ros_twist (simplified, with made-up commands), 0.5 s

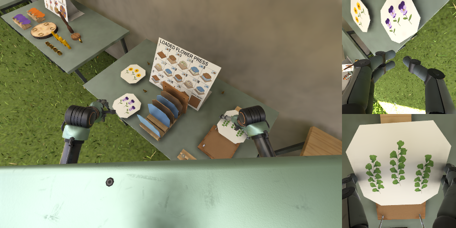R 380 -359 102, 19 -17 -97, -66 -75 0, 126, tips 0 -86 139, 12 86 139, -12 87 139. L 456 322 192, 56 12 -82, -83 6 -56, 14, tips 0 16 146, 12 -15 147, -12 -15 147. Base. Camera 115 -3 803, 45 -1 -89, -3 -100 0

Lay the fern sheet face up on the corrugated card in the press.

right_twist: {linear: {x: -0.119, y: 0.111, z: -0.039}, angular: {x: 0.05, y: 0.06, z: -0.02}}
right_gripper: {position: 0.126}
right_thumb: {thumb_x: 0.000, thumb_y: 0.000, thumb_z: 0.000}
right_index: {index_x: 0.000, index_y: 0.000, index_z: 0.000}
right_middle: {middle_x: 0.000, middle_y: 0.000, middle_z: 0.000}
left_twist: {linear: {x: -0.001, y: 0.001, z: 0.000}, angular: {x: 0.00, y: 0.00, z: 0.00}}
left_gripper: {position: 0.014}
left_thumb: {thumb_x: 0.000, thumb_y: 0.000, thumb_z: 0.000}
left_index: {index_x: 0.000, index_y: 0.000, index_z: 0.000}
left_middle: {middle_x: 0.000, middle_y: 0.000, middle_z: 0.000}
cmd_vel: {linear: {x: 0.000, y: 0.000}, angular: {z: 0.000}}
